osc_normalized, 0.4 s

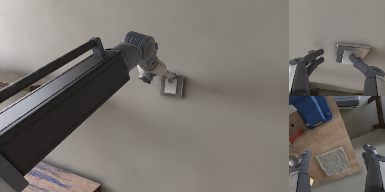R 682 -170 1082, 0 0 -100, 0 100 0, 126, tips 0 -75 146, 12 74 147, -12 74 147. L 821 383 1266, 82 39 -43, 43 -90 0, 64, tips 0 40 145, 12 -40 146, -12 -40 146. Camera 281 -81 1342, 69 69 -20, 71 -70 5

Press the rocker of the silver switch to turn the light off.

[0.004, 0.002, -0.001, 0.000, 0.000, 0.000, -1.00, 0.000, 0.000, 0.000, 0.000, 0.000, 0.000, 0.000, 0.000, 0.000, -0.304, -0.105, 0.000, -0.001, 0.003, 0.009, -0.70, 0.000, 0.129, -0.001, 0.000, -0.125, 0.001, 0.000, -0.125, 0.001]
